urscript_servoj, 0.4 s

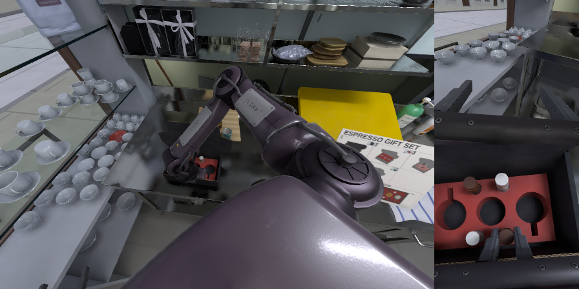R joints 89 24 -130 105 -69 -30 44, 423 -200 914, 27 -33 -91, -77 -64 0, 22. L joints -40 57 -13 94 21 25 -135, 407 373 909, 90 -33 -29, -35 -94 -4, 110. Torso joints 873. Base. Head -42 52. Camera 110 -48 1577, 46 -41 -79, -67 -74 0
servoj([1.5495, 0.4187, -2.2660, 1.8396, -1.1962, -0.5250, 0.7755]) # right
rq_move(204) # right
servoj([-0.6999, 0.9910, -0.2323, 1.6358, 0.3613, 0.4300, -2.3532]) # left
rq_move(0) # left
set_torso([0.873])
set_base([0.000, 0.000, 0.0000])
set_head([-0.7327, 0.9079])

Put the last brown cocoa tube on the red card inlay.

servoj([1.5254, 0.4100, -2.2740, 1.8145, -1.1759, -0.5380, 0.7646]) # right
rq_move(224) # right
set_base([0.000, 0.000, -0.0001])
set_head([-0.7311, 0.9081])
